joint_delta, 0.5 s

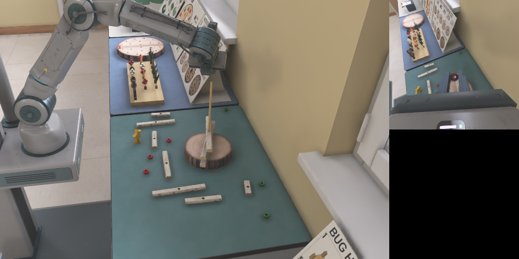R joints 6 29 -21 77 54 86 75, 635 -43 348, 22 67 -71, 95 -32 -1, 19. Torso joints 409. Camera 384 -1112 910, 15 79 -59, 98 -18 2

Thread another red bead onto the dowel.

R508516479498514499487491 T501
